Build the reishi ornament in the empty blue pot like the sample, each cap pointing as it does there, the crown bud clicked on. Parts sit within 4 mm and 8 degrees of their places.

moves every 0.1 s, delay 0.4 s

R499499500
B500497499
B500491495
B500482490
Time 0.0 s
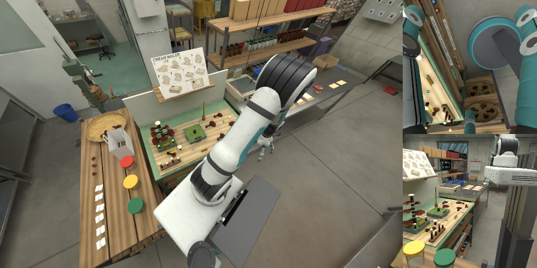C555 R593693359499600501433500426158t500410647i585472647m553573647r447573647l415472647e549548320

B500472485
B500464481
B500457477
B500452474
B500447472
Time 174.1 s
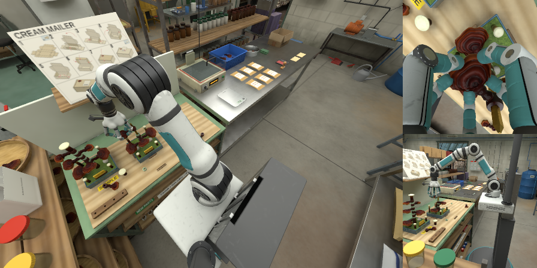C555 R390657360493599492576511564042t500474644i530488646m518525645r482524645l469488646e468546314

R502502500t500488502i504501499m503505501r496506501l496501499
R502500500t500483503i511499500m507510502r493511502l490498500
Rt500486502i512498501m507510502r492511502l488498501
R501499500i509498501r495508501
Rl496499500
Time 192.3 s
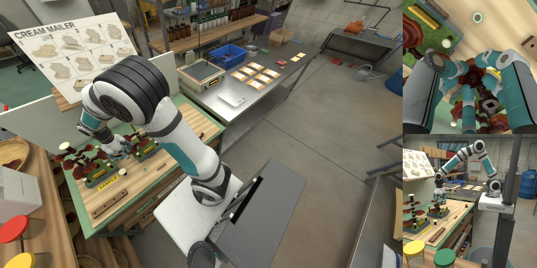C555 R400661338503600504415504448025t500484644i524491647m515519646r486516645l477492647e476539302

R516471542501489499500
R512476545501490499500
R507483545500492499500
R503491542500493500500
R501496531501495500500i487507493
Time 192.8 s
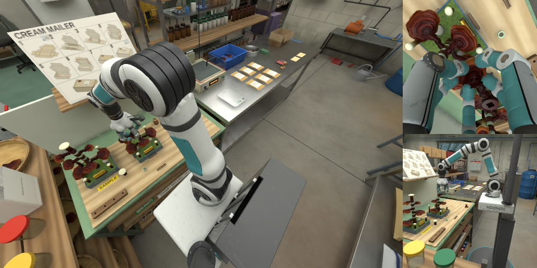C555 R411644358503600504426505432025t500484643i524491647m514519646r486516645l477492647e485536304

R501498518
R501499507m492492495
R501499502
hold
Rm491492495r508495496
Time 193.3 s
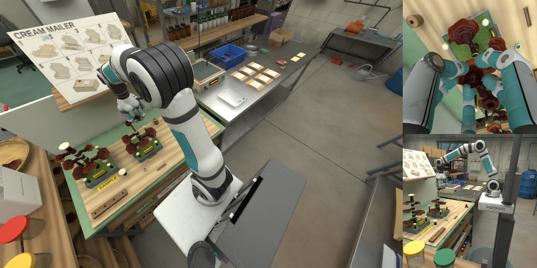C555 R414637379503600505436506424025t500484643i524491647m515519646r486516645l477492647e482539311

Rt500499500
R501501500501502500500
R500502500502504499500l513506493
R500503500503505499500t500502500i487505494m493491495r506494496l512505494
R500503501503505499500t500502499
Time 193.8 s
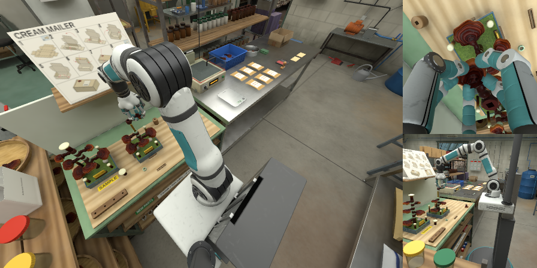C555 R414637380503600505436506424025t500484643i524492647m514519646r486516645l477492647e482539311

R501506500
R501509500
R501511500m492491495r507495496
R502512500
R502516500
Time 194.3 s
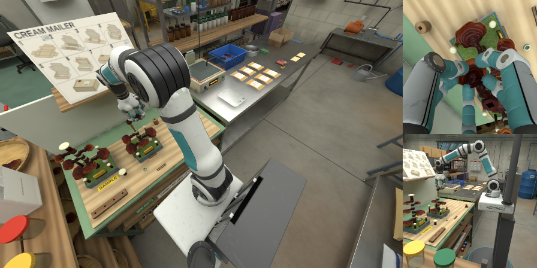C555 R413640380505599509430510429024t500485643i524491647m515518646r486516645l477492647e481539311

R502520501i487507493
R502523501500500501500t500500501
R502523500
R501518500499500501500
R501512500i490505495m494494496r505497497l510504495
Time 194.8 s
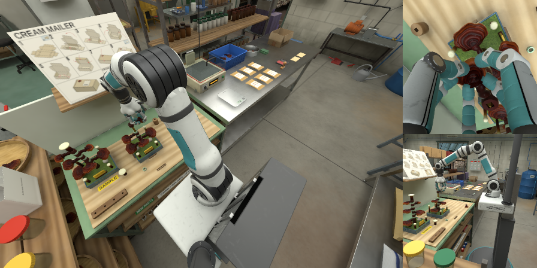C555 R413648380505599509430510429023t500485643i524491647m515518646r486516645l477491647e478541314

R502506500i497502499m498498499r502499500l503501499
R501502500i501500500m501500500r500501500l499500500
R501500500t500499500m500501500
Rm501501500r500501500l499500500
Rt500498500i501499500r499501500l498500500
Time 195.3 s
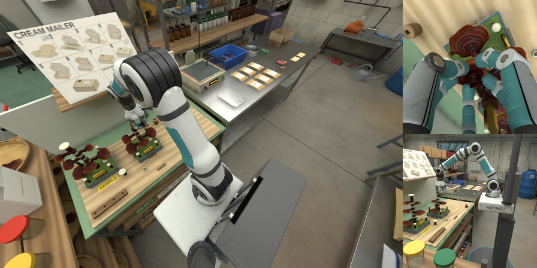C555 R413657380504600508430509429024t500485644i525491647m515519646r486516645l477491647e476543316

Rt500496500i503499500m502503500r498503500l497499500
Rt500490501i506498500m504507500r496508500l494498500
Rt500485502i509498500m505509500r494511501l491498500
Rt500486502r495510501
Rt500490502i504500500
Rr499503501
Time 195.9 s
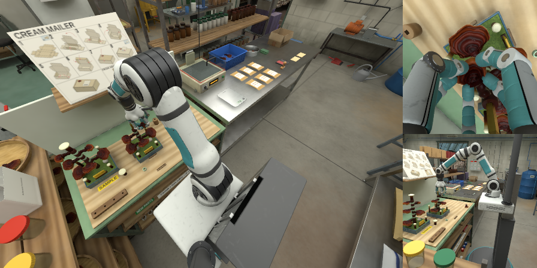C555 R413657381504600508430509429030t500482644i527490647m517521646r484518645l474491647e476543316

R501495500t500497501
R502489500t500500501i498501499l501501499
R503479499500501500500t500503500i496501499m498497500r502498500l503501499
R506470497500503500500t500502499i496501499m498498499r502498499l503501499
R514473491500504501500t500501499i499500500m500501500r501500500l499500500
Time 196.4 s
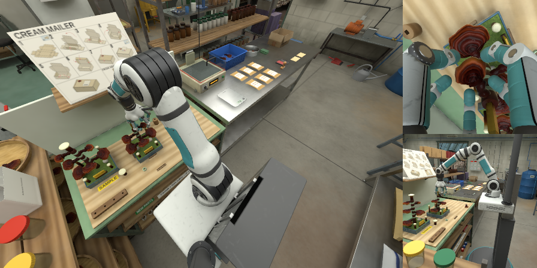C555 R413657380504600508430509429055t500465646i534489647m521529646r478529646l466489647e476543316

R523484484499506501500t500501500i499500500m499499500r502498500l501500500
R527500475498508500500t500502499i497501499m498498499r502498499l502501499
R527514467498509500500t500506499i493503498m495493498r504493498l508502498
R523525462499510501500t500499501i501500501m501501501r499500501l499500501
R518530460499510501500t500498501i501500501m501502501r499501501l498499501
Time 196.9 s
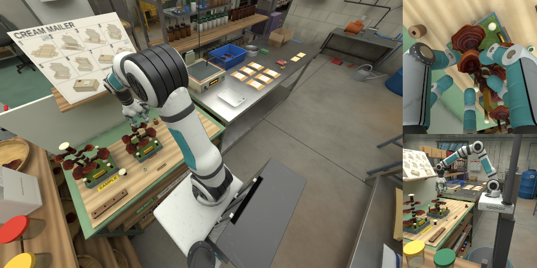C555 R417646378504600508427508432052t500467646i531490646m520528646r480528646l468490646e484538310

R512533461498510501500t500498501i503499501m502502501r499502501l497499501
R507535462498510501500
R503537463499510501500
R499539464499510501500
R493539466498510501500
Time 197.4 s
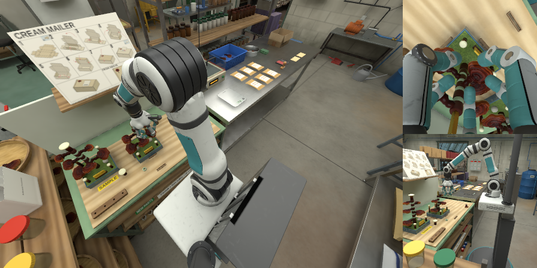C555 R428657359503600505416506446048t500468647i529491646m519526646r481526646l469490646e489534303

R488540469498510501500
R482540474499510502500
R476539479499510502500
R473536484499509502500
R473532488499508502500
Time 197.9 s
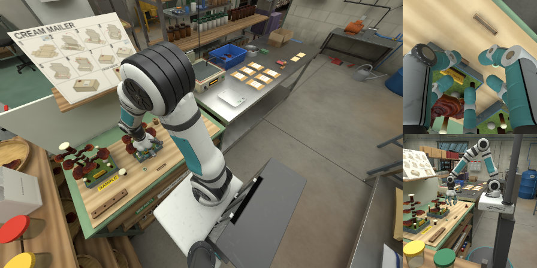C555 R426678340503600502407503463048t500468647i530490646m519526646r481526646l469490646e478538304

R480523492499505501500
R487514495499502501500
R494507497
R499502499500500501500
hold
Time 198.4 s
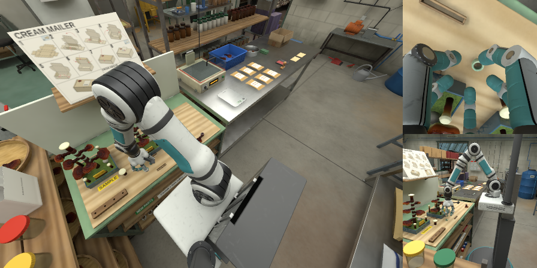C555 R413698330501600501402501479048t500468647i530490646m519526646r481526646l469490646e461549308

hold
R502502501t500503500i498500500m499499500r501498500l501501500
R502506501t500505500i496501500m497497500r503496500l504501500
R501511501t500505500i496501500
R501514501t500505500i495502500m497496500r503496500l505501500
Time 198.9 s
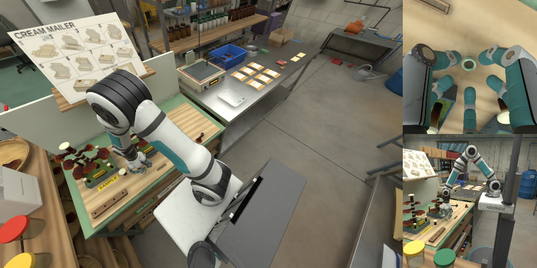C555 R410701329500600500402500480048t500468647i530490646m519526646r481526646l469490646e458550308

R502513501t500507500i493502500m496494500r504494500l507502500
R501508500t500505500i491503500m495492500r506492500l509503500
R501503500t500505500i495502500m494491500r503496500l510504500
R501500500500500501500t500505500i495502500m497496500r503496500l504502500
Ri496501500m497496500r502497500l504502500
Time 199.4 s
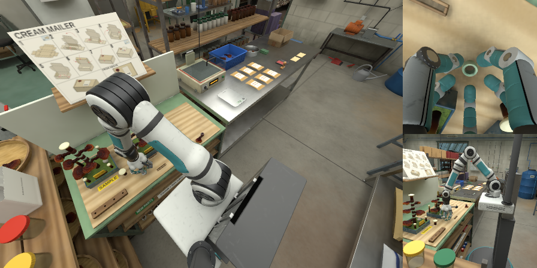C555 R411706330501600500402500479037t500475647i526492647m516523646r484522646l473491646e455554310

Rt500503499i495501498m498497498r503495498l504501498
Rt500505496i491503495m495493495r506492495l509502495
R501499500m495493495
Ri493503496
Rr505494496l507502496
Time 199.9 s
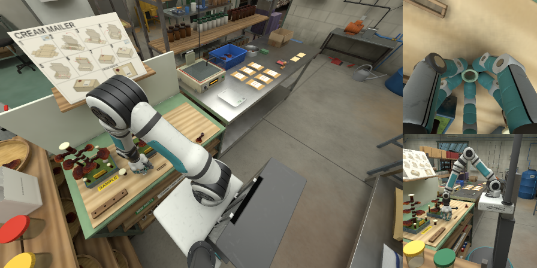C555 R411708330500600500402500479022t500481647i518494647m511515647r489516647l482495647e454555310

hold
hold
R501493500i493502496
R501484500
R501471501500501500500
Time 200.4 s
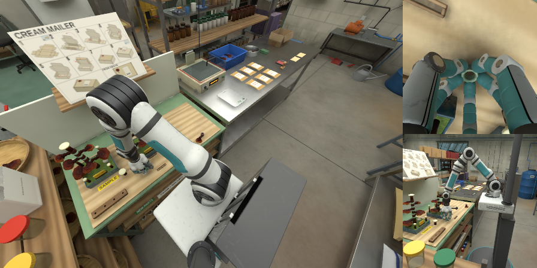C555 R411708330500600500402500479020t500482645i517495646m511514646r489514646l483495646e454555310

R502460501
R501451502500501500500
R500446504500501500500
R500444507
R499445509500501499500
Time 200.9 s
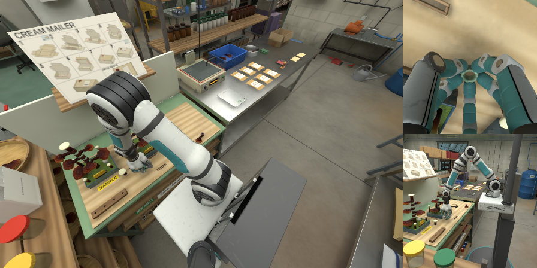C555 R411699330500600500402500480020t500482645i517494646m511514646r490514646l483495646e461548307

R498446512500502499500
R498447516
R497448521500501500500
R496451525500501500500
R495454529500501500500
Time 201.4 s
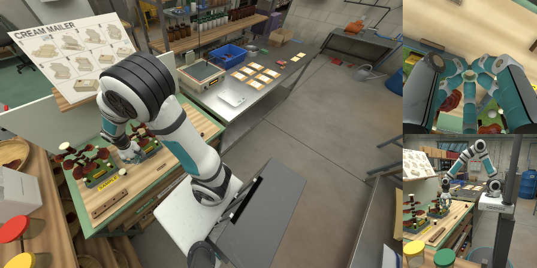C555 R410670333500600500402500482020t500482645i517494646m511514646r490514646l483495646e478537301

R494457533500501500500
R493462539500501500500
R493469544500502500500
R493482545
R493493541
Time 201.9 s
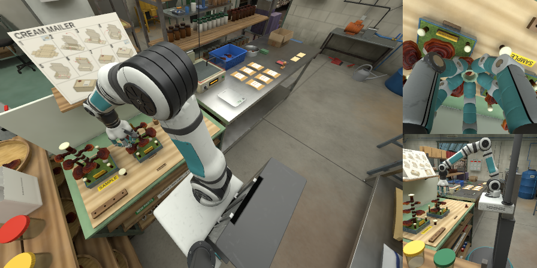C555 R407644346500600500401500484020t500482645i517494646m511514646r490514646l483495646e485535300

R495507528
R499516515
R501518505
R501516501
R501515499
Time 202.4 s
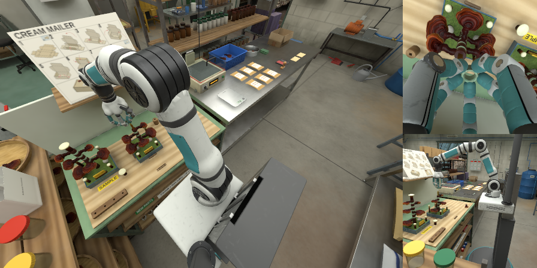C555 R403634368500600500401500486020t500482645i517494646m511514646r490514646l483495646e479539309

R502516500
R502518500
R502519500t500503499i495502498m496496497r504495497l505501498
R501518500t500502499i496502498r504496497l504500498
R501515500i497502498m498497498r503497498l503500498
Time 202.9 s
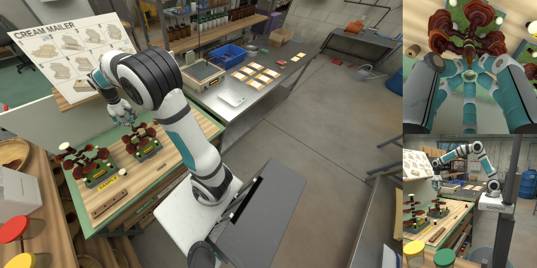C555 R402643370500600500401500486020t500482645i517494646m511514646r490514646l483495646e476541312

R501509500500501500500t500501499i499501499m499499499r501499499l501500499
R502503500t500500499i500500499m501500500r500501500l500501500
R502500500500500500500i501500500m500501500
Rt500499500m500501500r500501500l499500500
Rt500499500i501500500m501501500r499501500
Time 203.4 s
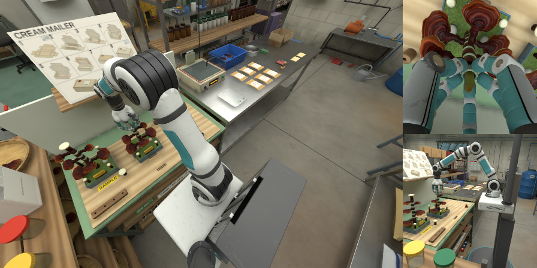C555 R402653370500600500401500486020t500481646i517494646m511514646r489514646l483494646e474543314

Rt500497500i503499500m502502500r498502500l497499500
Rt500493500i507498500m504506500r495506500l493498500
Rt500489501i510497500m506509500r494509500l490496500
Rt500490501i510497500m506509500r494509500l490496500
Ri508497501m504506501l493497501
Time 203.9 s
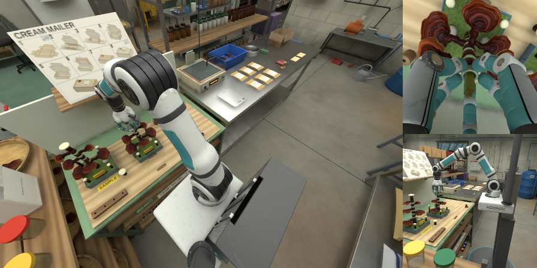C555 R402653370500600500401500487024t500480645i519494646m512516646r488516646l481494646e473543314

Rl496499501
R501494500
R502488500t500499500m501501500r499501500l498500500
R505478500500502500500t500496500i504499500m503504500r497504500l495499500
R510468501500506500500t500495500i505499500m503505500r497505500l495498500
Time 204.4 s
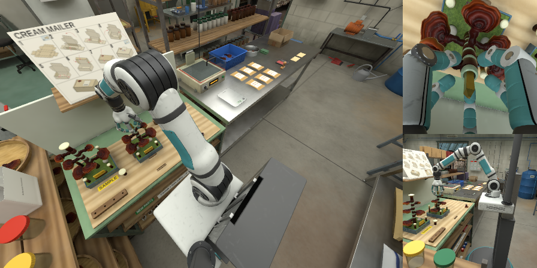C555 R402653370500600500401500487047t500468646i530490646m519525646r481525646l470490646e473543314

R521467503500513500500i504499500m503504500
R533474506500520500500
R543488509500525500500
R549503512500528500500
R550515514500529500500
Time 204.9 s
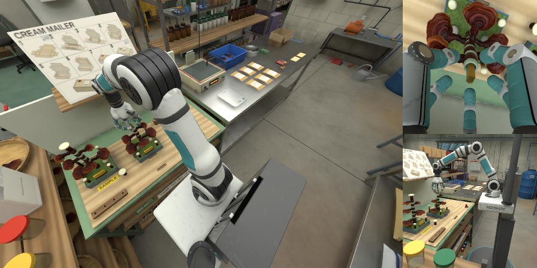C555 R405643371500600500400500493057t500463646i535489647m521529647r479530646l465489646e479540311

R549521514500529500500
R547526512500529500500
R545529510500529500500
R544532508500529499500
R543534506500529499500
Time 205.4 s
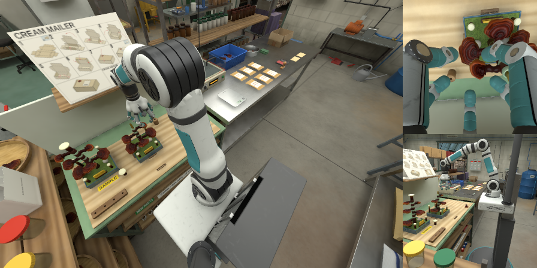C555 R428642376500600500409500541060t500462646i536489647m522531647r478531646l464488647e490535308

R542535505500529500500
R541535504500529500500
R541535503501529499500
R541536502501529499500
R541535501500529500500
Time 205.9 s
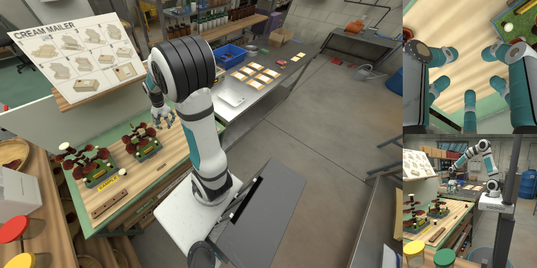C555 R452660381500600499444501583060t500462646i536489647m522531647r478531646l464488647e494536312

R541535501500529500500
R541536501501529500500
R541536501501529500500
R539533501500527499500
R535530501500523499500
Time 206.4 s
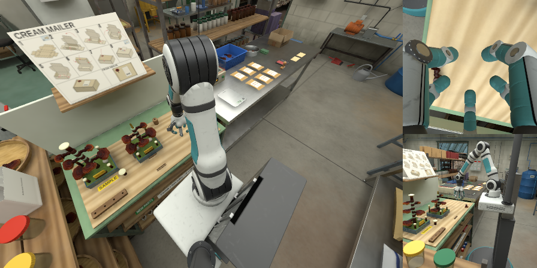C555 R474679382500600499495501600060t500462646i536489647m522531647r478531646l464488647e497539322

R527522501500515500500
R518514500501506500500
R509506500
R503502499500500499500
hold
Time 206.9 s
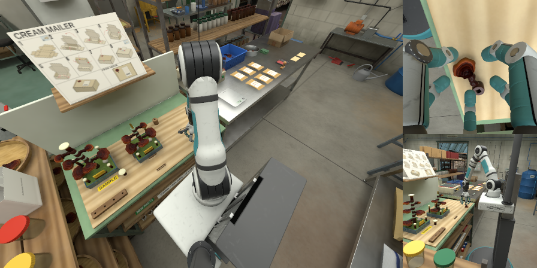C555 R493698383500600499542501591060t500462646i536489647m522531647r478531646l464488647e502546335

R500499499500500500500
hold
Ri499500500m499499500
R500502499t500502499i497501499m498497499r501498499l503501499
R500505499t500500501i499500500m500499500r499500500l500501500
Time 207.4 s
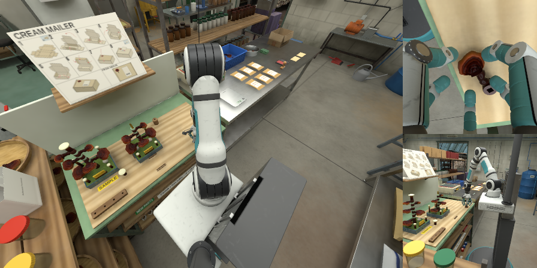C555 R497700383500600499545500589060t500462646i536489647m522531647r478531646l464488647e503547337

R500510500t500500501i501500500m500501500r500500501l499500500
R500514500501501500500i500500501m500500501r499501501l500500501
R500514499t500503499i496501500m498497500r502498500l503501500
R500510499t500507499i493502500m495494500r504494500l507502500
R500505499t500510500i490503500m494492500r506492500l510503500
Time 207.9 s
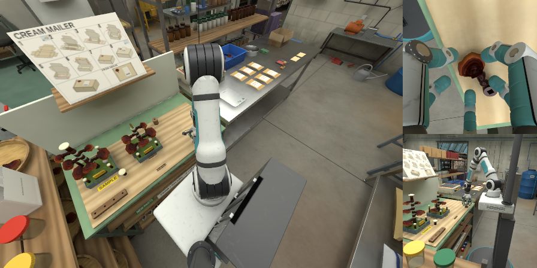C555 R497702383500600500545500589058t500463647i534489646m522529646r478530646l465489646e503549339

Rt500511500i489504500m493491500r507491500l511503500
Rt500511500i489504500m493491500r507490500l511504500
Rt500505500i495502500m497495500r503495500l505502500
Rt500505500i500500499m500500499r500500499l500500499
Rt500501499i494502497m496494497r504496497l506502497
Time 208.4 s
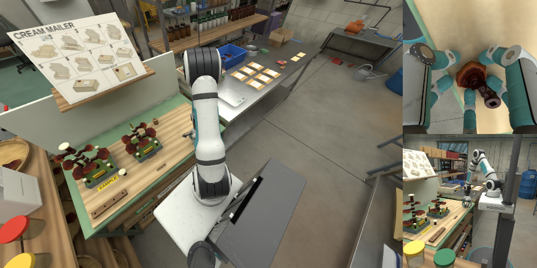C555 R496708383500600500546500589044t500470647i528491647m517524647r482525647l472491647e502552342

Rt500504497i489504495m493491495r506492495l510504495
hold
hold
Rl509504496
Rt500501500i489505495m493491495r507492496l510505496
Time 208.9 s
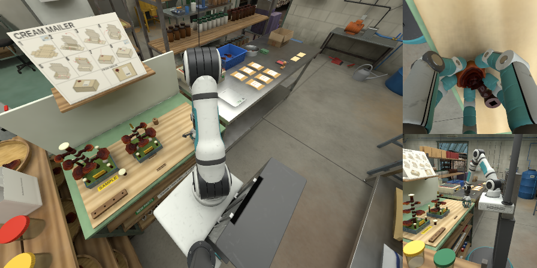C555 R496708383500600500546500589032t500479646i523492647m515520647r484521647l476492647e502552342

Rt500502499i488505494m492490494r508491495l511505494
Rt500503499i487505494m492489494r508490495l513505494
Rl513506494
Ri487506493
hold
Rm491491494
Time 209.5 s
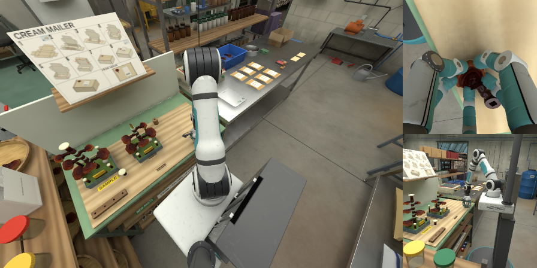C555 R496707383500600500546500589027t500483644i522491647m514518647r485519646l477491647e502551342

R500496499
R500491499499500500500
R495480497i487507493r509491494l513507493
R487470493500502500500
R479462488500503500500
R475459485500504500500m492492495
